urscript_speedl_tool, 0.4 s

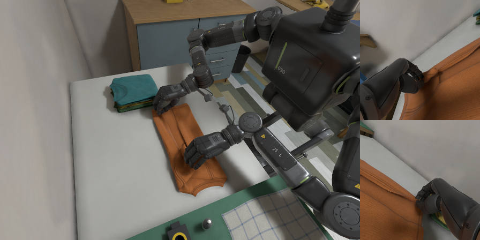R -37 574 520, -42 89 -17, -83 -45 -33, 0, tips 15 42 123, 21 56 126, 4 53 124, -12 50 122, -27 52 109. L 77 567 307, -43 88 -18, 82 47 33, 0, tips 15 -43 123, 21 -57 125, 4 -56 124, -13 -52 122, -28 -54 109. Base. Camera 1364, 6 77 64, 100 -7 0

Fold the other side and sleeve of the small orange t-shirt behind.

speedl(in_tool([0.000, -0.017, -0.006, 0.00, 0.00, 0.00]), a=5) # right
rq_move(255) # right
set_thumb([0.000, 0.000, 0.000]) # right
set_index([0.000, 0.000, 0.000]) # right
set_middle([0.000, 0.000, 0.000]) # right
set_ring([0.000, 0.000, 0.000]) # right
set_little([0.000, 0.000, 0.000]) # right
speedl(in_tool([0.000, 0.015, -0.002, 0.00, 0.00, 0.00]), a=5) # left
rq_move(255) # left
set_thumb([0.000, 0.000, 0.000]) # left
set_index([0.000, 0.000, 0.000]) # left
set_middle([0.000, 0.000, 0.000]) # left
set_ring([0.000, 0.000, 0.000]) # left
set_little([0.000, 0.000, 0.000]) # left
set_base([0.000, 0.000, 0.000])
